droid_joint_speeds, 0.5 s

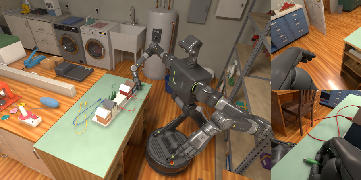R joints 96 93 -127 109 -49 58 119, 227 -340 856, -41 22 -89, 48 88 0, 0, tips 18 35 106, 19 56 107, 7 43 65, -10 41 58, -21 40 52. L joints 98 112 -71 121 92 -71 50, 326 471 1133, 21 -35 -91, -86 -50 0, 96, tips 15 12 123, 21 -106 124, 4 -106 125, -13 -107 122, -28 -104 102. Torso joints 309. Base. Camera 736 817 1865, -28 -73 -63, -94 34 2

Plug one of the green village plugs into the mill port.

[0.02, 0.04, 0.05, 0.03, -0.03, 0.06, 0.06, 1.00, -0.001, -0.004, 0.002, -0.001, 0.003, 0.002, 0.000, 0.002, -0.003, -0.002, 0.001, -0.001, -0.001, 0.002, -0.002, 0.00, 0.00, 0.00, 0.00, 0.00, 0.00, 0.00, 0.00, 0.000, 0.000, 0.000, 0.000, 0.000, 0.000, 0.000, 0.000, 0.000, 0.000, 0.000, 0.000, 0.000, 0.000, 0.000, 0.000, 0.000, 0.000, 0.000]
